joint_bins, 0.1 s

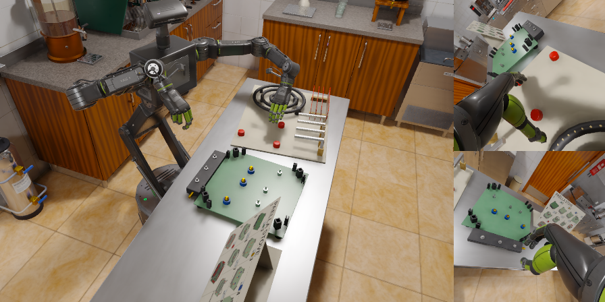R joints 131 67 -99 115 89 -85 48, 440 -288 1166, 0 0 -100, 100 0 0, 28, tips 16 25 124, 24 69 125, 7 69 125, -10 41 66, -22 39 60. L joints 91 53 -88 80 118 -68 -53, 534 240 989, 1 0 -100, -27 96 0, 96, tips 15 24 117, 21 -115 118, 4 -116 120, -13 -117 116, -28 -113 95. Torso joints 410. Base. Camera 1246 -993 1948, -48 58 -65, 76 65 3

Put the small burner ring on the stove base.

128 128 128 128 128 128 128 74 128 128 128 128 128 128 128 128 128 128 128 128 128 128 128 126 133 130 121 134 109 99 255 128 128 128 128 128 128 128 128 128 128 128 128 128 128 128 128 128 128 128
